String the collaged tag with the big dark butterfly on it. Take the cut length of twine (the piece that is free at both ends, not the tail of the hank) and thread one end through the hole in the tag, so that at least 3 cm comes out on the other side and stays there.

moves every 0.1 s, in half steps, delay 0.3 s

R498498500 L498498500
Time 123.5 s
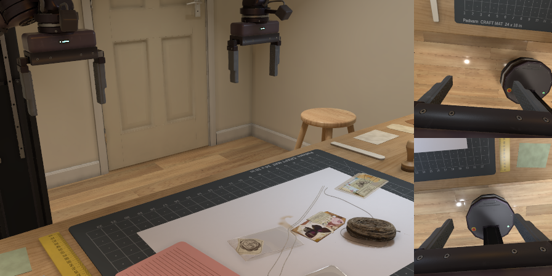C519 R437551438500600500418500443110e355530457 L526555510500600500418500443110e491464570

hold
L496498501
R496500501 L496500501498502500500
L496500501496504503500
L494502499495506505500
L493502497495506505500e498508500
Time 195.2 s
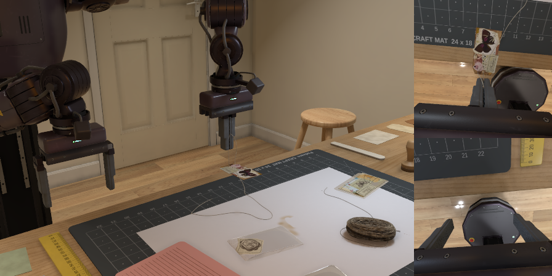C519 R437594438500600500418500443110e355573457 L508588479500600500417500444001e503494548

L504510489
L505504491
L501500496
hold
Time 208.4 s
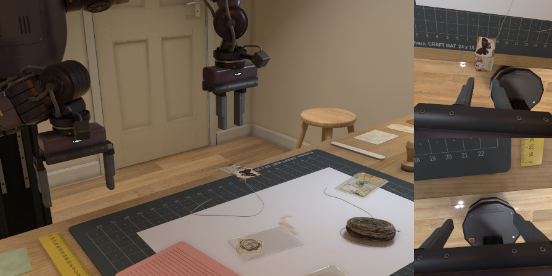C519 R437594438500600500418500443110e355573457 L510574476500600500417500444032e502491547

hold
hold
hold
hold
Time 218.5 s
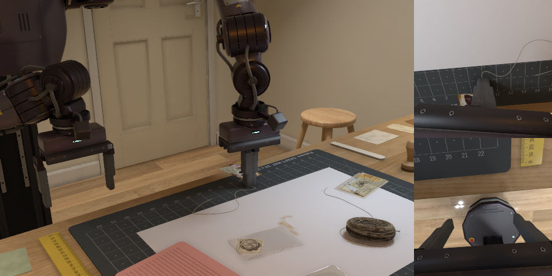C519 R437594438500600500418500443110e355572457 L518596452500600500408500460000e506494517

hold
hold
hold
hold
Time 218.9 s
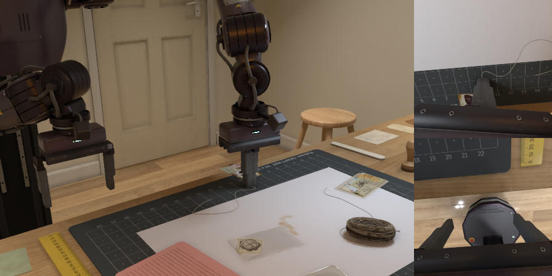C519 R437594438500600500418500443110e355572457 L518596452500600500408500460000e506494517

hold
hold
hold
hold
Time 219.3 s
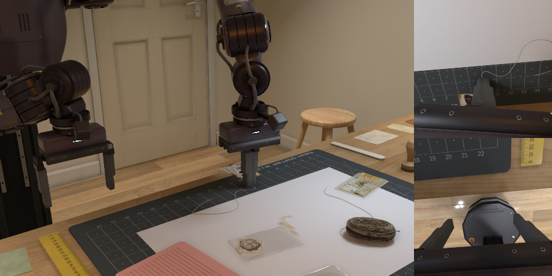C519 R437594438500600500418500443110e355572457 L518596452500600500408500460000e506494517

hold
hold
hold
hold
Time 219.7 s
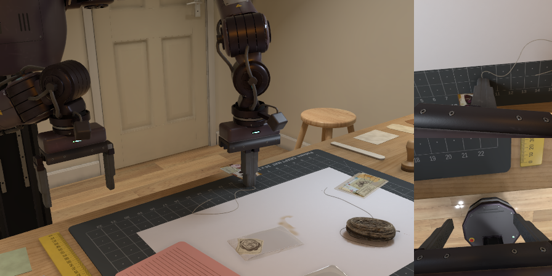C519 R437594438500600500418500443110e355572457 L518596452500600500408500460000e506494517

hold
hold
hold
hold
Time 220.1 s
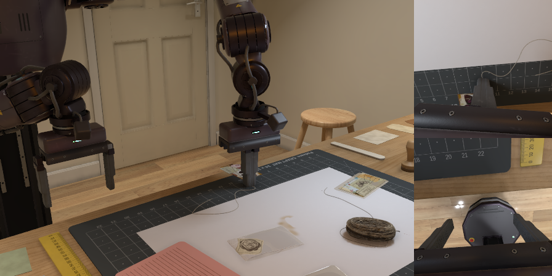C519 R437594438500600500418500443110e355572457 L518596452500600500408500460000e506494517

hold
hold
hold
hold
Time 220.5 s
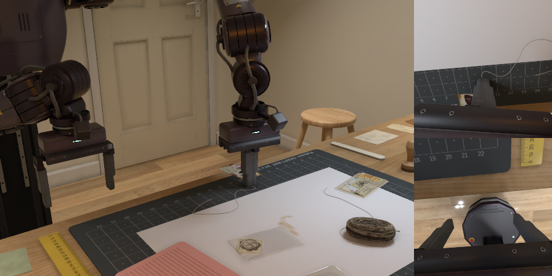C519 R437594438500600500418500443110e355572457 L518596452500600500408500460000e506494517

L498496500
L498494500
L499490496
L501486492
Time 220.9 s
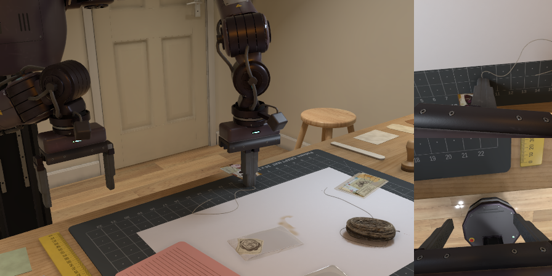C519 R437594438500600500418500443110e355572457 L518596452500600500408500460000e506494517

L503488483498500498500
L508492472496500499500
L512492462493500497500
L517492453493500497500
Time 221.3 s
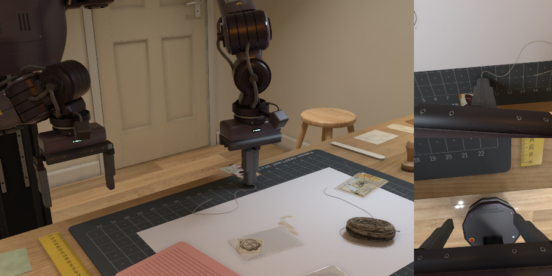C519 R437594438500600500418500443110e355572457 L519594450500600500408500460000e505493516

L519492451493500497500
L518492449491500495500
L518494449491500495500e490500463
L519496451491500495500
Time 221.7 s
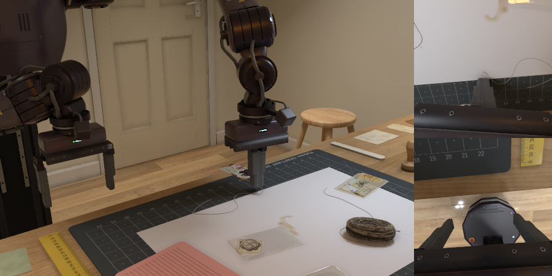C519 R437594438500600500418500443110e355572457 L522593441502600496408500460000e504494509

L521498450491500495500
L521500450491500495500
L519502451491500495500
L519502451491500495500
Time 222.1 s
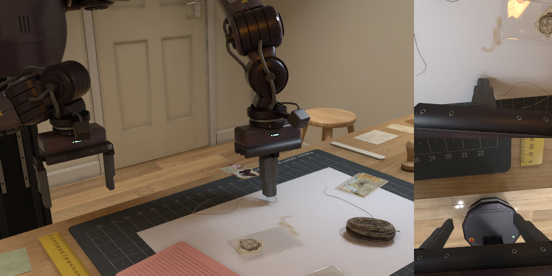C519 R437594438500600500418500443110e355573457 L527592430504599489408500460000e502494502

L521502450491500495500
L521502452491500495500
L516502459491500497500
L512500470493500497524
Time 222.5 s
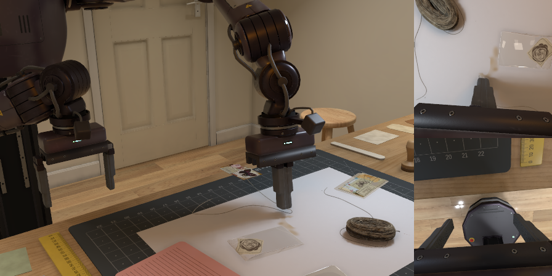C519 R437594438500600500418500443110e355573457 L532594419507598483408500460000e499498494

L505498483
L499498496
hold
hold
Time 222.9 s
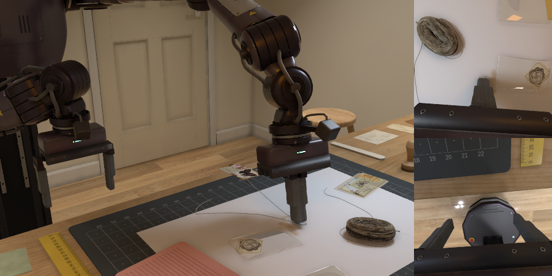C519 R437594438500600500418500443110e355573457 L535594410509597478408500460000e497500488

hold
hold
hold
hold
